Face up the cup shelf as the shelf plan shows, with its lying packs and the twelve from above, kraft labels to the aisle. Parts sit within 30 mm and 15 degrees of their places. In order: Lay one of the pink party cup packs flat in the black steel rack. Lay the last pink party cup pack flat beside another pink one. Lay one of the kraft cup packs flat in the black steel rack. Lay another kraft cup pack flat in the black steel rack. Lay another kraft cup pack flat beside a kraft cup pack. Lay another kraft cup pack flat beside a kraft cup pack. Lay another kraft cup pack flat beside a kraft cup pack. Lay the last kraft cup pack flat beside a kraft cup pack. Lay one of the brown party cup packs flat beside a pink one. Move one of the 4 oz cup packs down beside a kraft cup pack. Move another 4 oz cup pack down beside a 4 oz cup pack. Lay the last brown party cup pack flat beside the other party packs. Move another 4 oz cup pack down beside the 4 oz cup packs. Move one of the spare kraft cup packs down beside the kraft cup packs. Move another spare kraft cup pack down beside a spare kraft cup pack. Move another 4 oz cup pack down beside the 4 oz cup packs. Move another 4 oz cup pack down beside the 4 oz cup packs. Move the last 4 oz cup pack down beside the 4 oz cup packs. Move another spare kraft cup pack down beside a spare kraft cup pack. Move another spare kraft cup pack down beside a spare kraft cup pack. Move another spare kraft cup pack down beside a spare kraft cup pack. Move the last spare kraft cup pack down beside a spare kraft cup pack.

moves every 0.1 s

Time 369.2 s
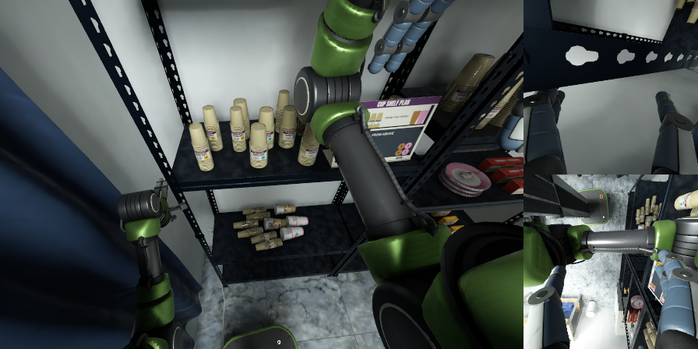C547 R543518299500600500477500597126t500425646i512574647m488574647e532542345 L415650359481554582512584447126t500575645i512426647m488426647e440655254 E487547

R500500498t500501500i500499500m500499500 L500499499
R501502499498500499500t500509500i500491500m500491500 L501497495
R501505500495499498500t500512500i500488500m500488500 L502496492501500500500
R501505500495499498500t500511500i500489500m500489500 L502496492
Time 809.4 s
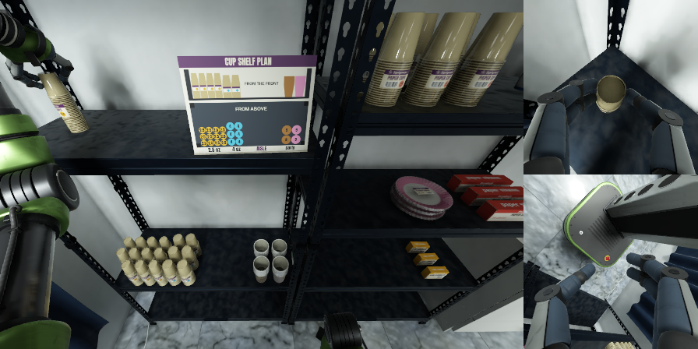C537 R544712277471585456450448431043t500469645i512530647m488530646e559653203 L355531398454571554576499565037t500528646i512474647m488473647e393564319 E500538

Li500505500
Li500502500m500499500
Lt500494499i500503499m500503500
Lt500489497i500505498m500506499
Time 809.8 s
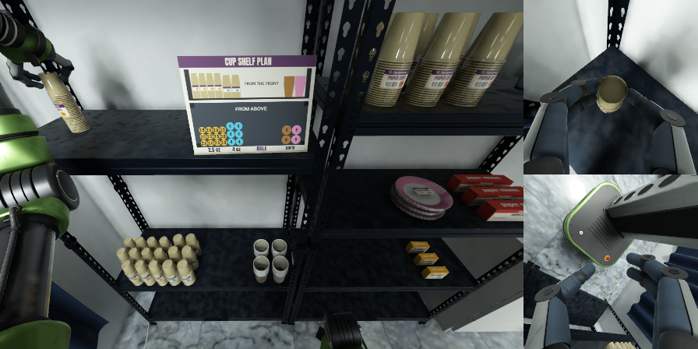C537 R544712277471585456450448431043t500469645i512530647m488530646e559653203 L355531398454571554576499565036t500528645i512476647m488474646e393564319 E500538

Lt500492498i500504498m500505499
L501499498t500493498i500506498m500505499
Lt500492498i500508498m500506499
Lt500491498i500509498m500507499
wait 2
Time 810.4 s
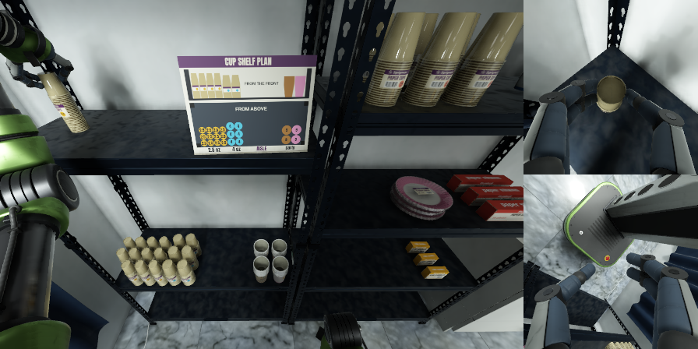C537 R544712277471585456450448431043t500469645i512530647m488530646e559653203 L355531398454571554576499565034t500526645i512476646m488475646e392565319 E500538

L501490496
L499480491501499500500
L494473477503498499500
L489474461505497499500
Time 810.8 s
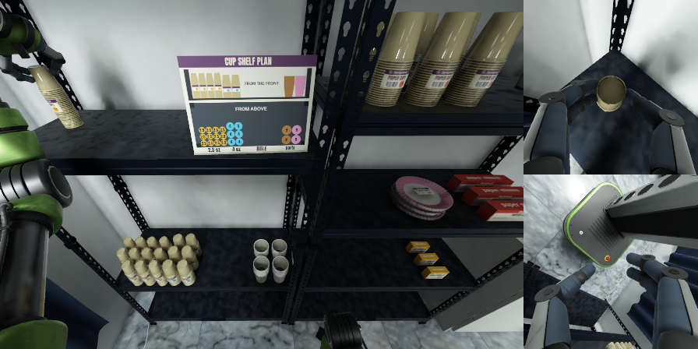C537 R544712277471585456450448431043t500469645i512530647m488530646e559653203 L354525394454570554575498566034t500526645i512476646m488475646e391561318 E500538

L484479446507496498500
L481487437507496498500
L480493434508495497500t500490498m500508498
L481498433507495497500t500489497i500510497m500509497
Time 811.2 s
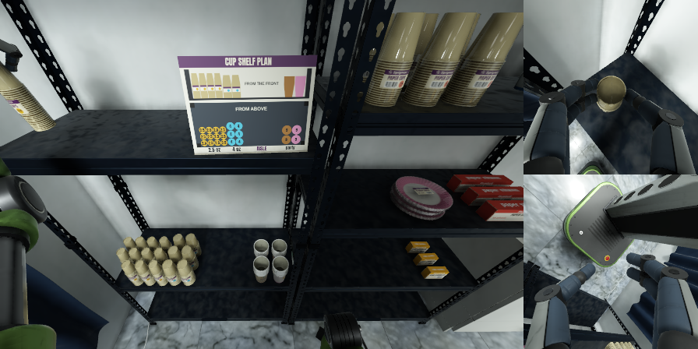C537 R544712277471585456450448431043t500469645i512530647m488530646e559653203 L348521377453567558572491569034t500526645i512476646m488475646e382566310 E500538

L482502432507495498500t500487497i500511497m500510497
L483505432507495498500t500486496i500512496m500511497
L483509432506494498500
L483514434506494498500t500487496
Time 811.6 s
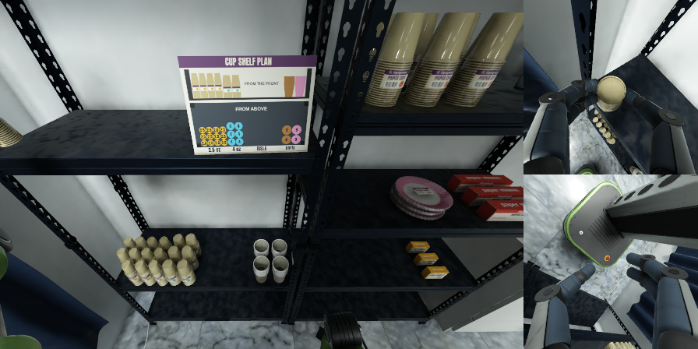C537 R544712277471585456450448431043t500469645i512530647m488530646e559654203 L341523352451563560567483572033t500526645i512477646m488475646e370574298 E500538

L484524439504493498500
L485535446503493498500
L488548460500493498500
L491557474499494499500
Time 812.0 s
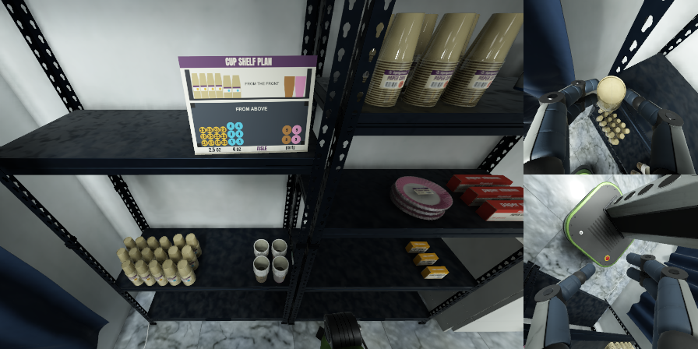C537 R544712277471585456450448431043t500469645i512530647m488530646e559654204 L336535335447562558560479577033t500526645i512477646m488475646e364587285 E500538

L494564487498495499500
L496567495497495499500
L497568499497495498500
L498567502497495498500
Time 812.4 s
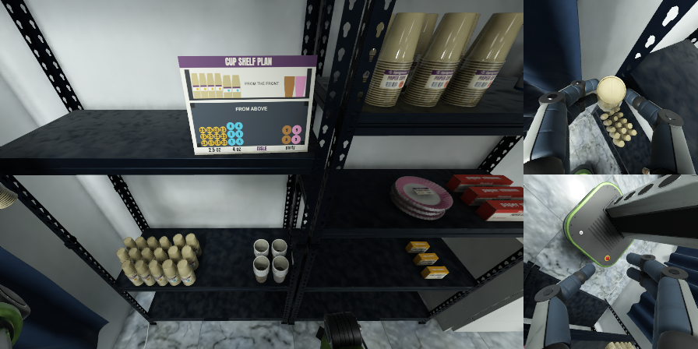C537 R544712277471585456450448431043t500469645i512530647m488530646e559654204 L333558333445564553556481581033t500526645i512477646m488475646e370607281 E500538

L499567503497495498500
L500567504497496499500
L501568505497496499500
L501568505497496499500
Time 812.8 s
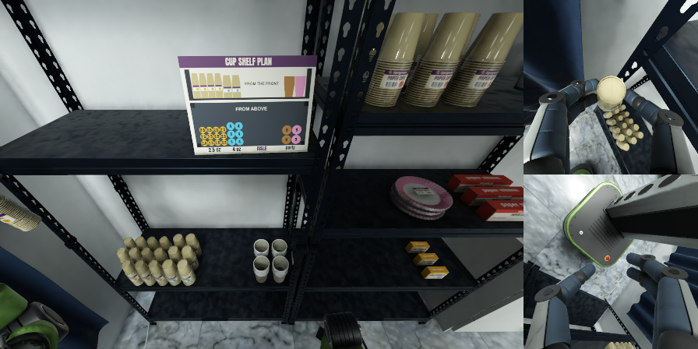C537 R544712277471585456450448431043t500469645i512530647m488530646e559654204 L333582335443567548551482584033t500526645i512477646m488475646e381625278 E500538

L501568505497496498500
L501567505497496498500
L501567505497495498500
L501567506497495499500
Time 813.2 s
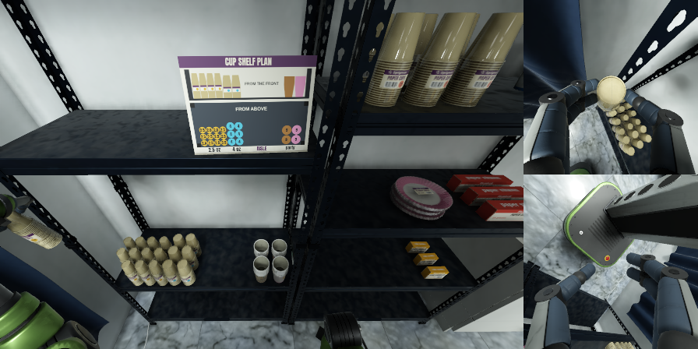C537 R544712277471585456450448431043t500469645i512530647m488530646e559654204 L332605337442570543546484587033t500526645i512477646m488475646e394640273 E500538

L502568506497495499500
L502568506497495499500
L503568506497496499500
L503567506497496499500
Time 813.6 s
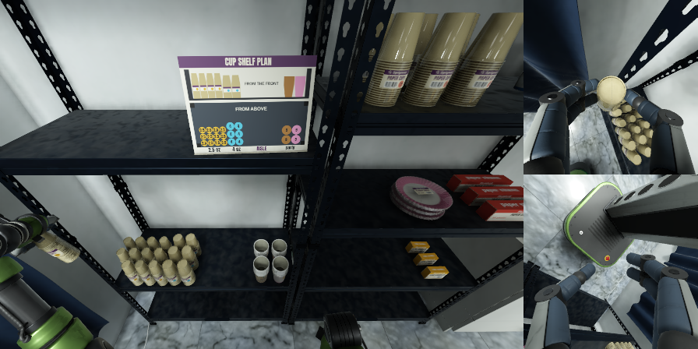C537 R544712277471585456450448431043t500469645i512530647m488530646e559654204 L333628340441572537541487590033t500526645i512477646m488475646e407649268 E500538

L503567505497496500500
L504567505496495500500
L504568505496495500500
L505567506496495500500
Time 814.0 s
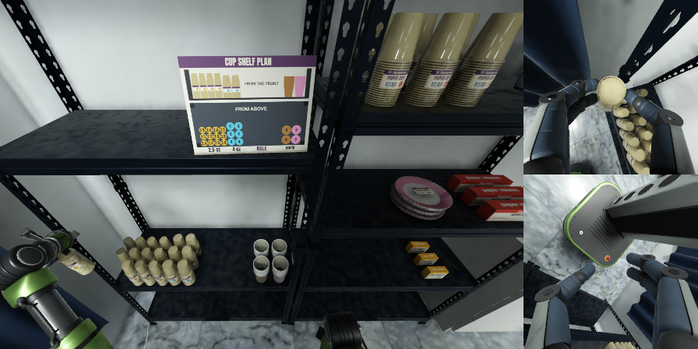C537 R544712277471585456450448431043t500469645i512530647m488530646e559654204 L333652342440574531536491593033t500526645i512477646m488475646e418655262 E500538

L505568505497495500500
L505567505497495500500
L506568504497496501500
L506567504497496501500
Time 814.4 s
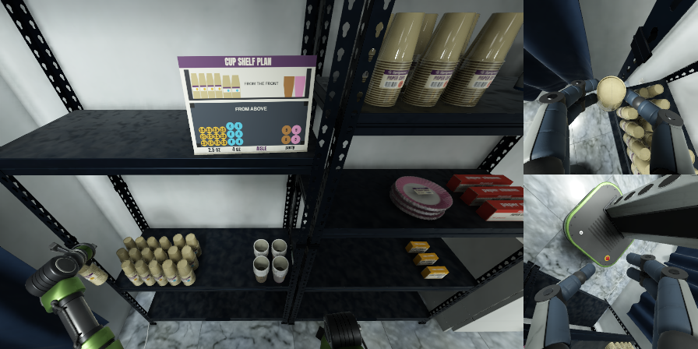C537 R544712277471585456450448431043t500469645i512530647m488530646e559654204 L335675344438575524531495595033t500526645i512477646m488475646e425658259 E500538

L507568504497496501500
L506567505497495502500
L504566506498495502500
L501562508498495503500
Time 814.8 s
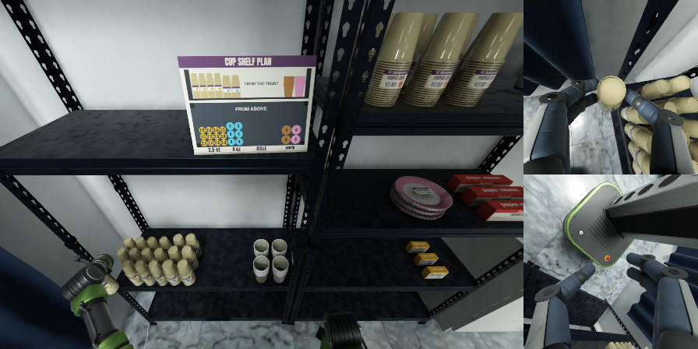C537 R544712277471585456450448431043t500469645i512530647m488530646e559654204 L336698346435574518525499597033t500526645i512477646m488475646e429659257 E500538

L498551510499496503500
L496539511499497503500
L496524508
L497512505
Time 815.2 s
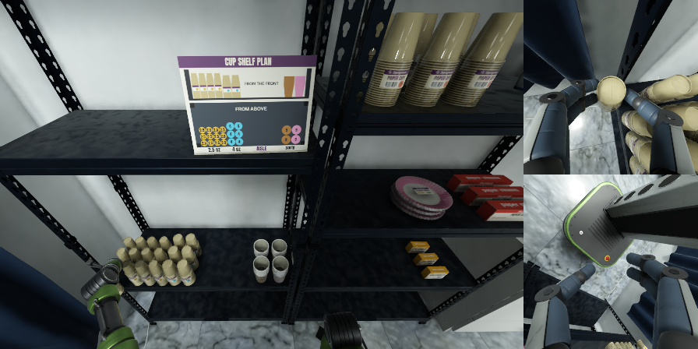C537 R544712277471585456450448431043t500469645i512530647m488530646e559654203 L335711349433573515522501598033t500526645i512477646m488475646e427657261 E500538

hold
L500500500
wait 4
L500498500
hold
hold
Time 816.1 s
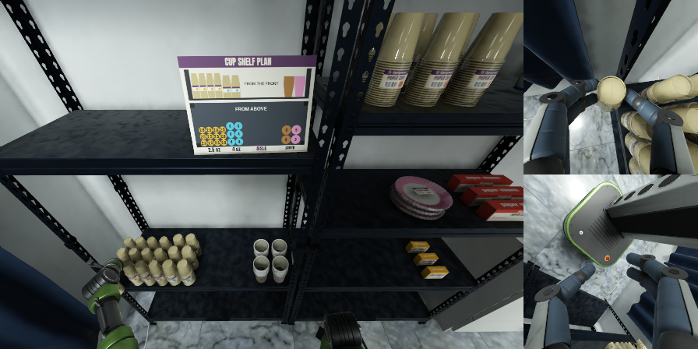C537 R544712277471585456450448431043t500469645i512530647m488530646e559654204 L334712350433573515522500598033t500526645i512477646m488475646e426657262 E500538

hold
L500502505
L500505511
L500506517501500499500
L500506518
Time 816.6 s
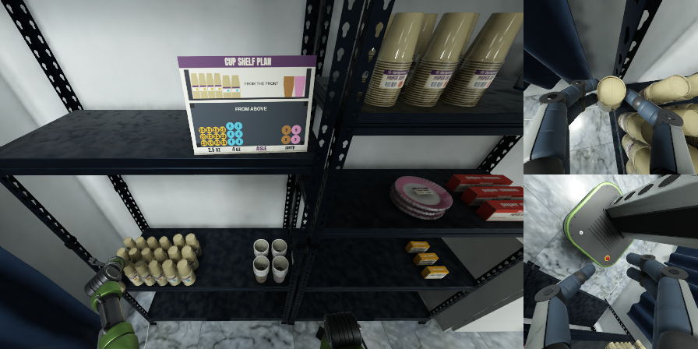C537 R544712277471585456450448431043t500469645i512530647m488530646e559654204 L334713353433573515522500598033t500526645i512477646m488475646e424656264 E500538

L500505518t500487497i500511497m500512496
L501504518
L501503518
L501504517
